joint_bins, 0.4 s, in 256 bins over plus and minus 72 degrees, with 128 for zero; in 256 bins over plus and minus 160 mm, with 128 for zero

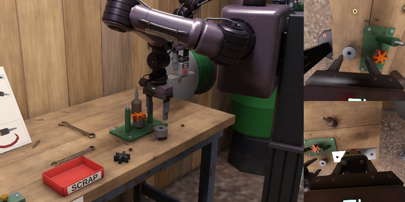R joints 138 48 -123 130 -74 26 2, 374 -193 228, 0 0 -100, -27 -96 0, 56. L joints 108 24 -115 122 -67 4 79, 358 62 96, 0 0 -100, 96 -28 0, 70. Torso joints 753. Base. Camera -168 1164 578, 42 -84 -33, -89 -45 1

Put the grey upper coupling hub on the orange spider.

128 128 128 128 128 128 128 106 128 130 128 135 128 125 132 162 128 128 128 128
